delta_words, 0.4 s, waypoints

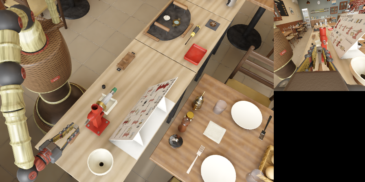R -253 1153 421, 53 27 80, 82 8 -57, 22. Base. Camera 1328, 5 87 49, 100 -5 0

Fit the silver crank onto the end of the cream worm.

R right 28 near 3 tipnear 2 ccw 1 tipright 5 close 13 B500500500
